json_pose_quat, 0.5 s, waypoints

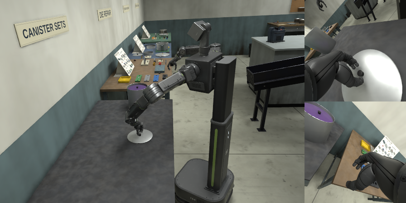R 524 -375 275, 0 0 -100, 97 25 0, 44, tips 13 11 104, 20 68 105, 5 67 105, -8 34 55, -18 33 50. L 350 402 34, 0 0 -100, -26 97 0, 33, tips 13 -16 104, 20 -61 106, 6 -62 105, -9 -34 55, -18 -33 50. Base. Camera -556 1473 908, 54 -74 -41, -82 -57 -5
{"right": {"position": [0.524, -0.375, 0.275], "rotation": [0.001, -0.611, -0.791, -0.001], "gripper": 0.044, "thumb": [0.013, 0.011, 0.104], "index": [0.020, 0.068, 0.105], "middle": [0.005, 0.067, 0.105], "ring": [-0.008, 0.034, 0.055], "little": [-0.018, 0.033, 0.050]}, "left": {"position": [0.350, 0.402, 0.034], "rotation": [0.002, 0.132, -0.991, 0.001], "gripper": 0.033, "thumb": [0.013, -0.016, 0.104], "index": [0.020, -0.061, 0.106], "middle": [0.006, -0.062, 0.105], "ring": [-0.009, -0.034, 0.055], "little": [-0.018, -0.033, 0.050]}, "base": [0.000, 0.000, 0.000]}

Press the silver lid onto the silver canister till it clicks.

{"right": {"position": [0.524, -0.375, 0.274], "ring": [-0.009, 0.034, 0.055]}, "left": {"position": [0.349, 0.402, 0.020], "rotation": [0.001, 0.132, -0.991, 0.000], "gripper": 0.014, "thumb": [0.013, -0.024, 0.104], "index": [0.020, -0.048, 0.106], "middle": [0.006, -0.050, 0.106]}}
